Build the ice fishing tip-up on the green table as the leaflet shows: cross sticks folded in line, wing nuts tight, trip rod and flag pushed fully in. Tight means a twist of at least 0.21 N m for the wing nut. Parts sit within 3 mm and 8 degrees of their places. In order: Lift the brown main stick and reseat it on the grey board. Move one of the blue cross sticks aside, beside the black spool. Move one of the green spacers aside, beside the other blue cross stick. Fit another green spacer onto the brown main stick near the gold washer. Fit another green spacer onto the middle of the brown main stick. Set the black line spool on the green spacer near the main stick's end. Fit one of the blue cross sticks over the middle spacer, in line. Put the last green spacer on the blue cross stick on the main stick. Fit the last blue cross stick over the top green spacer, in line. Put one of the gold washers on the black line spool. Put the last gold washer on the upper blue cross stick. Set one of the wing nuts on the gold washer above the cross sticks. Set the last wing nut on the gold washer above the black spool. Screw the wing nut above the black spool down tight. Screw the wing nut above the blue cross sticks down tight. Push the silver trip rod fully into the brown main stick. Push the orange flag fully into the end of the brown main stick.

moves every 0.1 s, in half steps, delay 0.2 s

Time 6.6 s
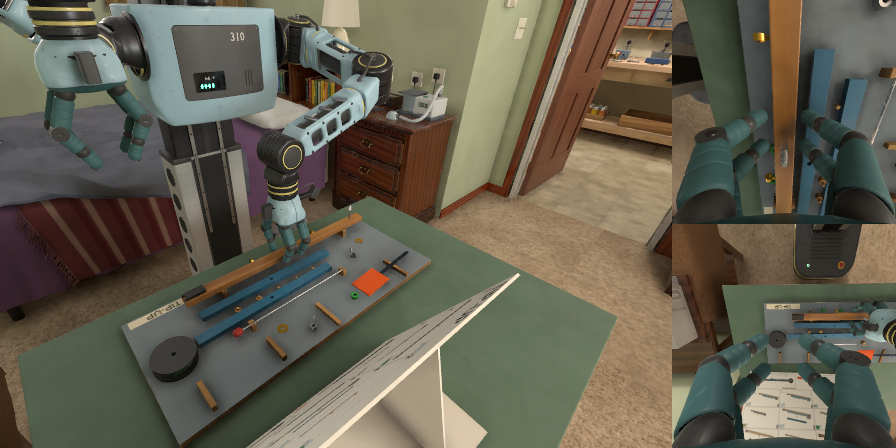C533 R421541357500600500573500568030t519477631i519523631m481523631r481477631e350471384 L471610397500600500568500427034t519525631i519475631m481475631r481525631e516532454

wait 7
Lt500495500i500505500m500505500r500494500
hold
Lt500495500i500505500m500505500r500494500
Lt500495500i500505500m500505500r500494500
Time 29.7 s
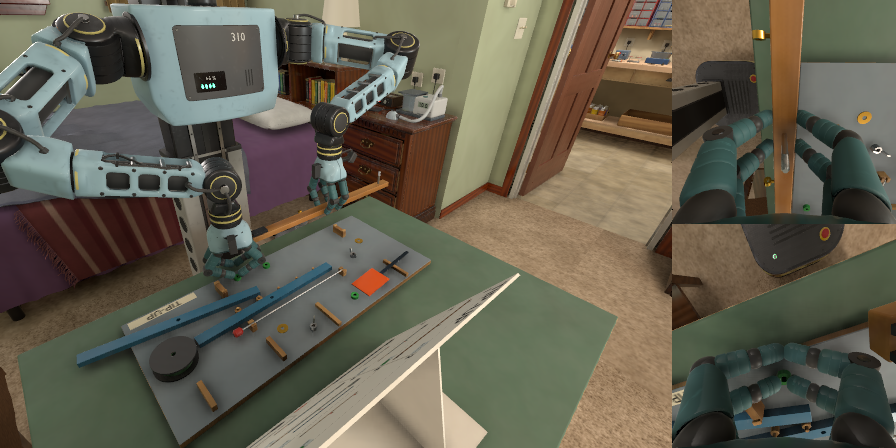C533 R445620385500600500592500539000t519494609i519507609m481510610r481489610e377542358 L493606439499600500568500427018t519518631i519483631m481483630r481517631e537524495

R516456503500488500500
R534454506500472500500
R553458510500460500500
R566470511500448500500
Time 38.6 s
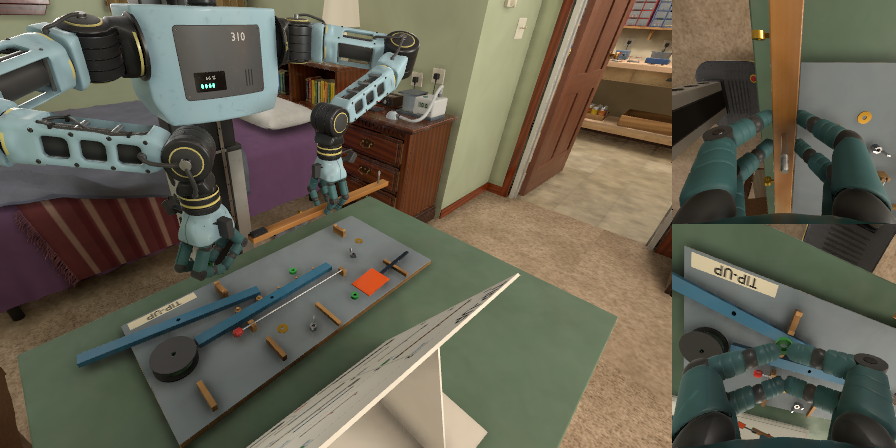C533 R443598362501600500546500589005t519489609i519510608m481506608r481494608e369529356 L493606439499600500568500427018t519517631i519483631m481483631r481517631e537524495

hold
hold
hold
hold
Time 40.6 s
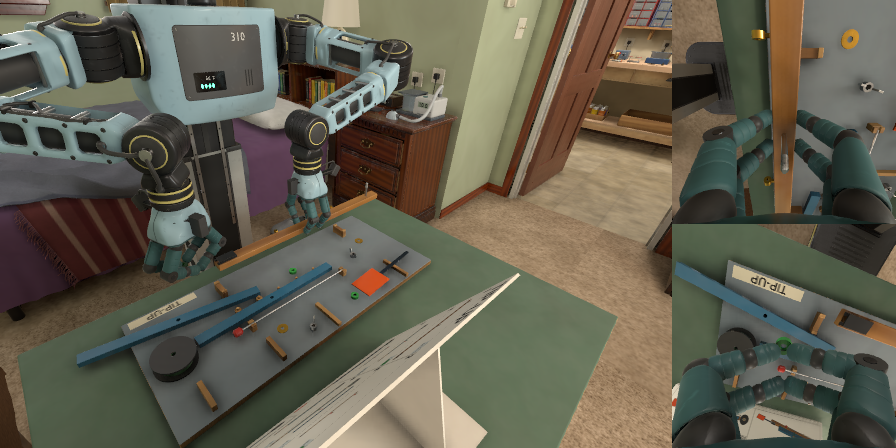C533 R438593355500600500546500589005t519490609i519510608m481506608r481494608e362525357 L481605413499600501568501427018t519517631i519483631m481483631r481517631e529526470

L475528452
Rt500503498i500496499 L488522475
L495512491
hold
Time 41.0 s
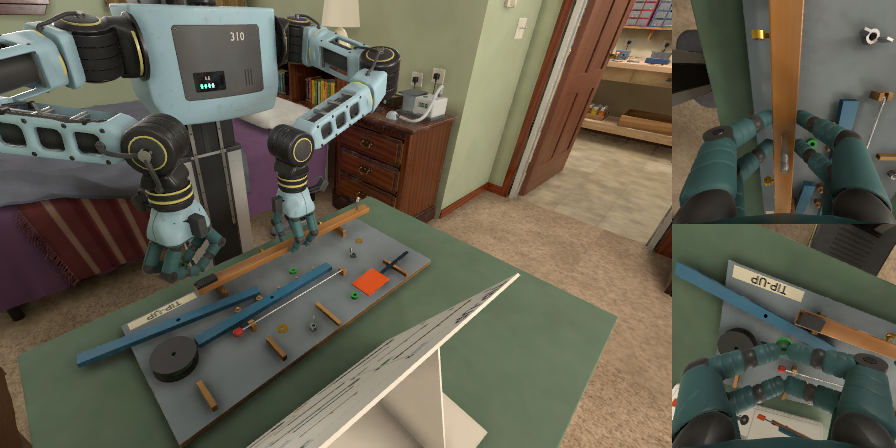C533 R438593355500600500546500589005t519490609i519510608m481506608r481494608e362525357 L475609401500600501568501427018t519517631i519483631m481483631r481517631e521529459

hold
hold
hold
Ri500495496 L501502502
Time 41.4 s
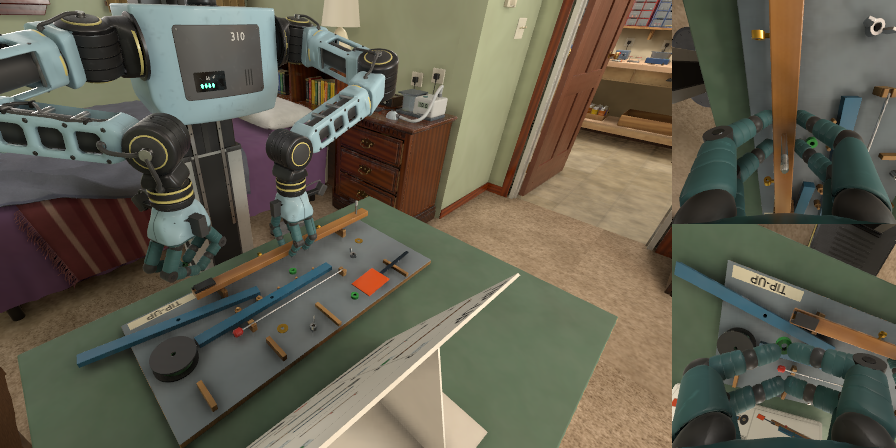C533 R438593355500600500546500589004t519490609i519511610m481506608r481494608e362525357 L475610400500600500568500427018t519517631i519483631m481483631r481517631e520530457

L503504501
L501506502
L501504502
L499504503
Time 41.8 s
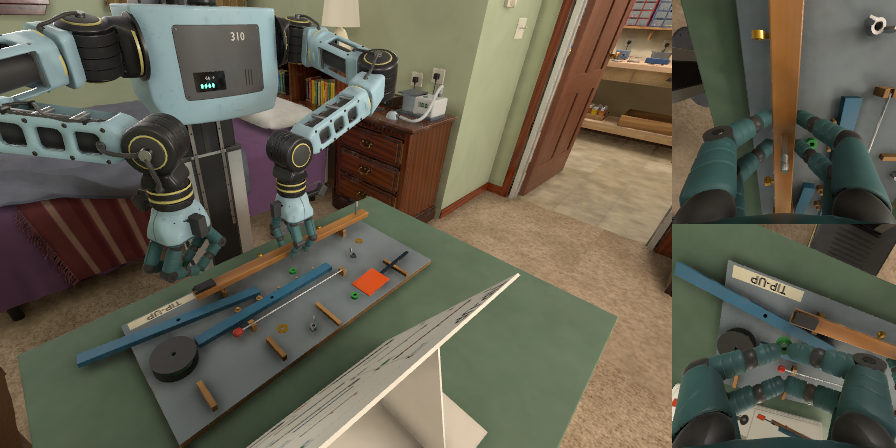C533 R438593355500600500546500589004t519490608i519511610m481506608r481494608e362525357 L475611400500600500568500427018t519517631i519483631m481483631r481517631e520530457

L501506502
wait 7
L500506504
L498506505
hold
L497506508
hold
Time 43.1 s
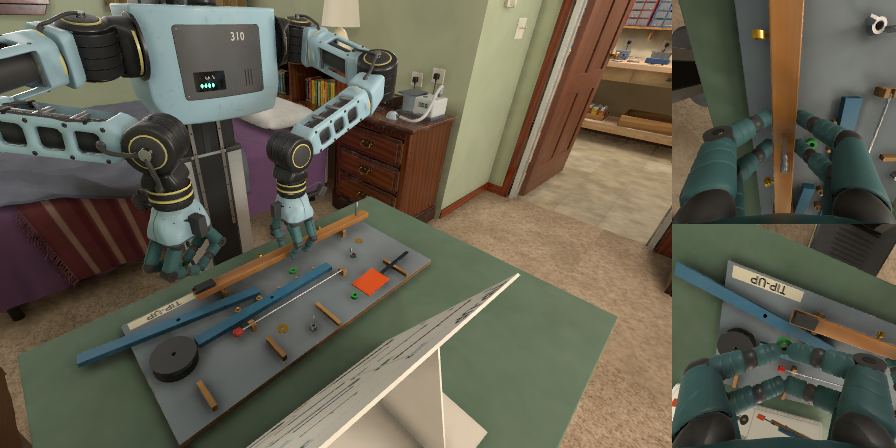C533 R438593355500600500546500589005t519490609i519511610m481506608r481494608e362525357 L475611400500600500568500427018t519517630i519483630m481483630r481517631e519531458

hold
Rt500502500i500494495 L498506505
L499506503
hold
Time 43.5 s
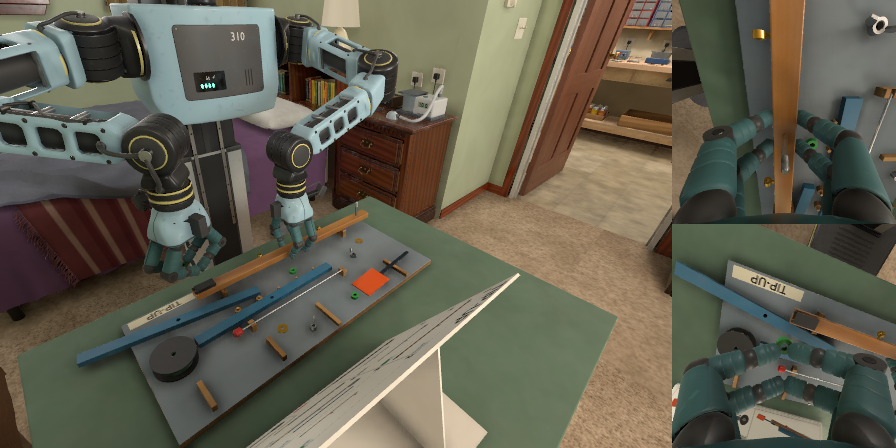C533 R438593355500600500546500589005t519490609i519511610m481506608r481494608e362525357 L475611400500600500568500427018t519518631i519483630m481483630r481518631e520531458

hold
hold
Rt500504497i500496498
L500506504
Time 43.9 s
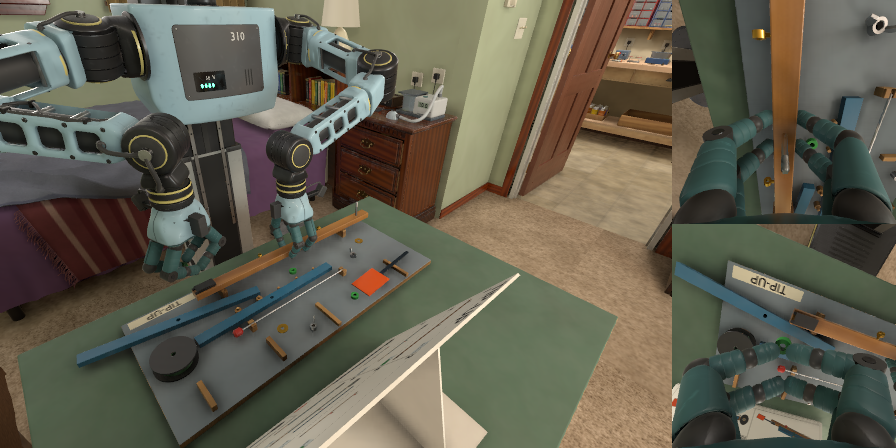C533 R438592355500600500546500589005t519489610i519509608m481506608r481494608e362525357 L475611400500600500568500427018t519518630i519483630m481483630r481517631e519531457

Lt500489496r500479491
hold
hold
L501506502
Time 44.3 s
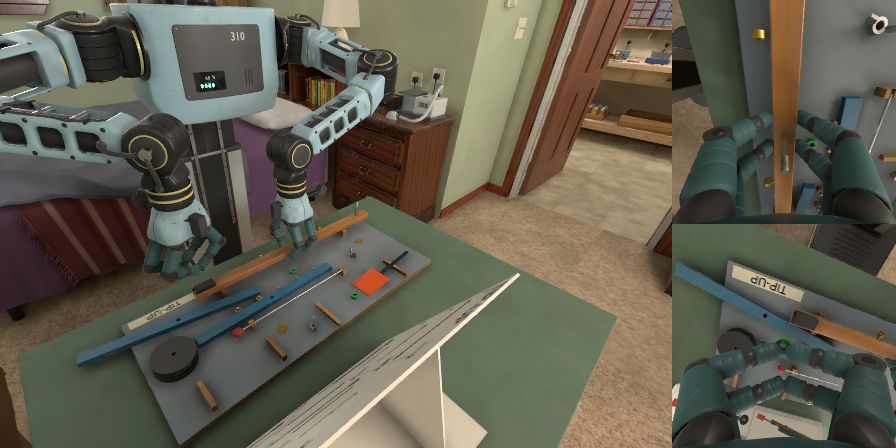C533 R438593355500600500546500589005t519489610i519510609m481506608r481494608e362525357 L475611400500600500568500427018t519518630i519483630m481483630r481517631e519531458

L502506499
L504506499
L506506498
hold
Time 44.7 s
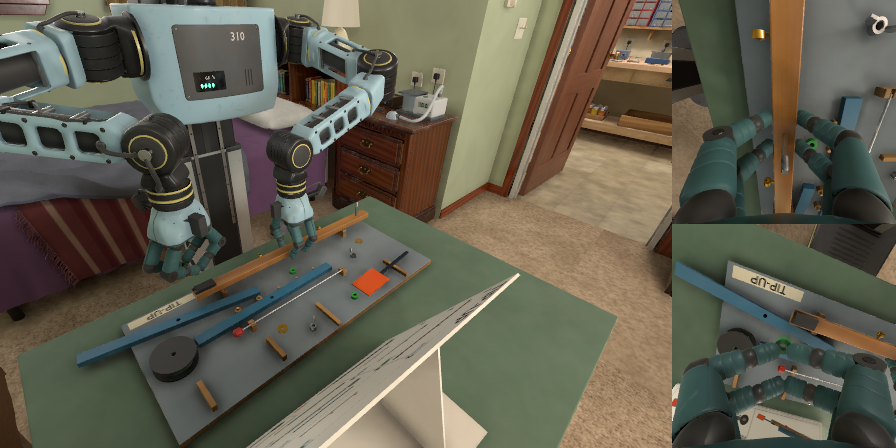C533 R438592355500600500546500589005t519489610i519510609m481506608r481494608e362525357 L475611400500600500568500427018t519518630i519483630m481483630r481517631e519531457

L504506499500498500500
L503506501
L501506504
L500502504500500500500
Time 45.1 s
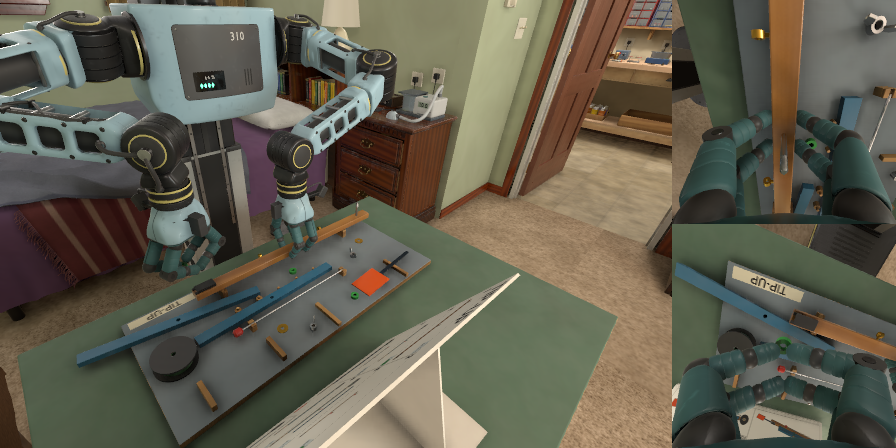C533 R438592356500600500546500589005t519489610i519510609m481506608r481494608e362525357 L475611400500600500568500427018t519517630i519483630m481482631r481517631e519531457

hold
hold
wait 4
Rt500504497i500497498
L498502505
